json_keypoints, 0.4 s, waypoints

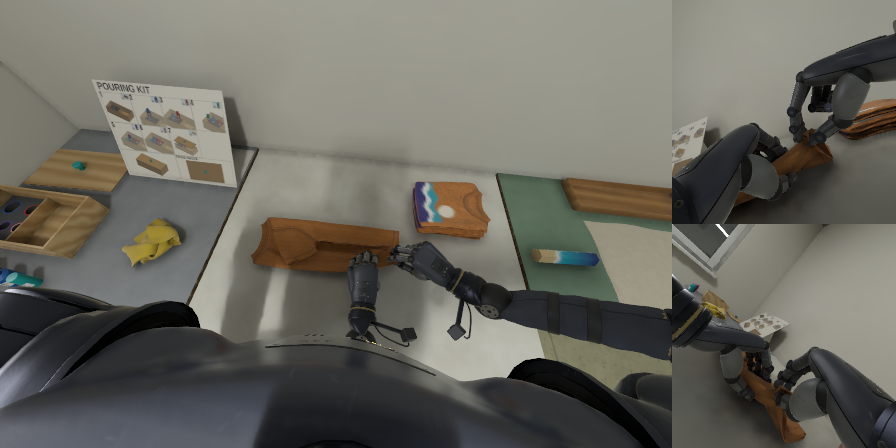R 349 -116 76, 34 58 -74, 38 64 67, 0, tips 16 41 123, 24 56 125, 7 55 125, -10 43 56, -22 42 51. L 349 -67 40, 73 -20 -66, -69 -24 -69, 9, tips 16 -34 124, 21 -58 126, 4 -58 126, -13 -58 122, -28 -60 109. Base. Head 8 60. Camera 116 9 638, 49 7 -87, 14 -99 0
{"right": {"points": [308.0, -184.8, 165.3, 345.5, -122.0, 69.6, 353.1, -109.3, 83.0], "thumb": [16.4, 40.7, 122.7], "index": [23.7, 56.3, 125.0], "middle": [6.8, 55.0, 124.5], "ring": [-10.1, 42.6, 55.6], "little": [-21.8, 41.7, 51.1]}, "left": {"points": [261.3, -43.9, 118.4, 338.6, -71.0, 29.4, 358.8, -63.9, 49.7], "thumb": [15.5, -33.6, 124.5], "index": [21.1, -58.1, 125.6], "middle": [3.9, -57.8, 125.7], "ring": [-12.7, -58.0, 122.1], "little": [-27.9, -60.3, 109.3]}, "base": [0.0, 0.0, 0.000], "head": [0.141, 1.049]}

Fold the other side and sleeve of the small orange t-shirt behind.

{"right": {"points": [308.1, -184.8, 165.0, 345.6, -122.0, 69.4, 353.2, -109.3, 82.8], "thumb": [17.1, 52.2, 118.5], "index": [21.9, 49.5, 122.5], "middle": [6.0, 49.4, 121.8], "ring": [-10.6, 42.5, 55.7], "little": [-21.5, 41.6, 51.2]}, "left": {"points": [260.0, -44.1, 119.1, 339.5, -70.8, 32.7, 353.5, -66.1, 46.4], "thumb": [15.1, -41.7, 124.7], "index": [21.2, -49.0, 125.3], "middle": [3.9, -48.3, 125.8], "ring": [-12.7, -48.0, 121.6], "little": [-27.1, -51.2, 109.3]}, "head": [0.143, 1.047]}
